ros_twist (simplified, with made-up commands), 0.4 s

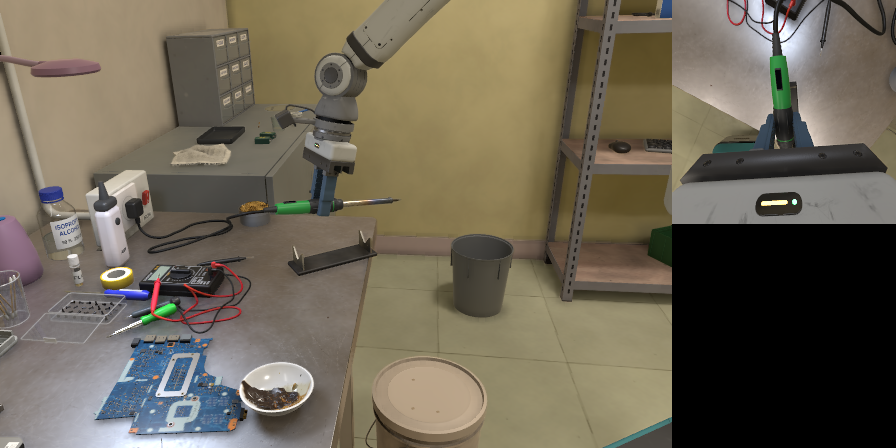R 619 -408 113, 22 2 -97, 4 -100 -1, 23. Camera 928 409 452, -35 -85 -39, -92 40 -3

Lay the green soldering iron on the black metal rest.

twist: {linear: {x: -0.010, y: -0.008, z: -0.084}, angular: {x: 0.00, y: 0.08, z: 0.01}}
gripper: {position: 0.000}
